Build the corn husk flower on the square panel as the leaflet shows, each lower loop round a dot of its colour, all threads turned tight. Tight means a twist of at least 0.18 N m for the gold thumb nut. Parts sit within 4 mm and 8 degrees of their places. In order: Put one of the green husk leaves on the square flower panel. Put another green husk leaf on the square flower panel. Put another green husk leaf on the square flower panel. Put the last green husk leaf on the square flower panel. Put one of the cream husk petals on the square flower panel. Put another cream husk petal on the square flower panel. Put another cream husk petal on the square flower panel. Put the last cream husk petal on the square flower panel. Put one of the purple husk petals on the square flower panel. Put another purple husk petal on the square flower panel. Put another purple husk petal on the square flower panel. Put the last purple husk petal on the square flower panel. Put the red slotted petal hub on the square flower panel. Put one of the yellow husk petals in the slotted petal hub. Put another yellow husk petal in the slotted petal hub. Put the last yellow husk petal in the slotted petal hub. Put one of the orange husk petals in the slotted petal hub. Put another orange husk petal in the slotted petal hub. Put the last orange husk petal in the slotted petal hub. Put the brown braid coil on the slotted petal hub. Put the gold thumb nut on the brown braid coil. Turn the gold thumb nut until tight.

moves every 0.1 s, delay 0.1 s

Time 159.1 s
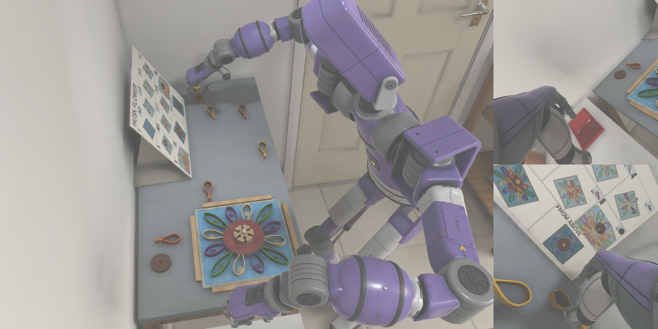C547 R451763591495596529401500484022t515521624i515573625m506543574r490540566e546691586 L499721348499600500600501493040t515492624i515415625m506457574r490459566e596687344

R500502500
R500509499
R500517499t500502500i500497500e491495499 L500500500
R500520499t500504500i500495500e488492497 Le500499500
R500518499t500504500e488494497
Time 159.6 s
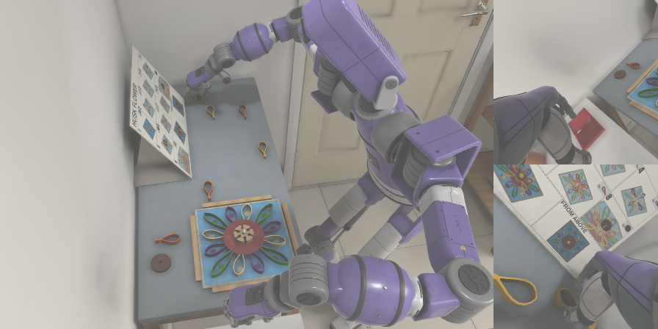C547 R451768590495596529401500484021t515522624i515572625m506543574r490540566e544690586 L499720347499600499600501492040t515492624i515415625m506457574r490459566e596686344

R501510500t500504500i500495500
Rt500503500i500495500
Rt500503500i500495500
Rt500502500i500497499
R500501500t501506499i501493498m500500498r500500498
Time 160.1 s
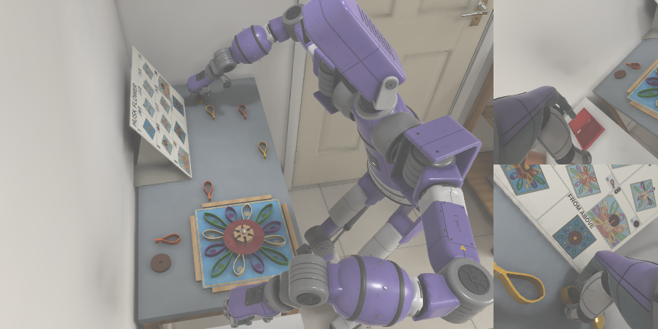C547 R451772590495596529401499484015t515525624i515567626m506543574r490540566e541689585 L499721347499600499600501492040t515492624i515415625m506457574r490459566e596686344

Rt501508498i501492498m500500497r500500497
R500498500t501510498i501491498
R500488499m500500497r500500497
R501477495500501500500m500500497r500500497
R504474479499503499500m500500497
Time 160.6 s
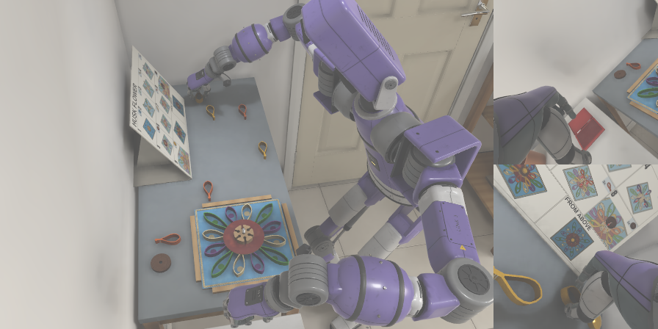C547 R451770590495596529401500484013t515526624i516566625m506543571r490540563e542688585 L499721347499600499600501492040t515492624i515415625m506457574r490459566e596686344

R507477462498507499500m500500497r500500497
R509484449498509500500e504503501
R510490442498510500500m500500497r500501497e495505499
R511493440498511500500e486505497
R511494439497511500500m500500497r500501498e478504495
